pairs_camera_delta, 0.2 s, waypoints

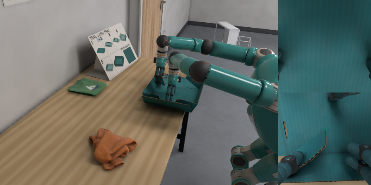R 126 -78 1555, -2 88 48, -32 45 -83, 65, tips 0 -41 146, 12 41 146, -12 40 146. L 181 24 1475, -4 87 48, 32 -45 83, 126, tips 0 75 146, 12 -74 146, -12 -74 147. Base. Camera 1548, 3 -87 -48

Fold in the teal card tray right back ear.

R: position x=-4 y=+2 z=-1 rotation rx=+0.0 ry=-0.1 rz=+0.0 grip=-1 thumb thumb_x=+0 thumb_y=+1 thumb_z=+0 index index_x=+0 index_y=+0 index_z=+0 middle middle_x=+0 middle_y=+1 middle_z=+0 | L: position x=+0 y=+5 z=+1 rotation rx=-0.1 ry=+0.1 rz=-0.2 thumb thumb_x=+0 thumb_y=-1 thumb_z=+0 index index_x=+0 index_y=+3 index_z=+1 middle middle_x=+0 middle_y=+1 middle_z=+0 | base forward=+0 left=+0 turn_left=+0.0
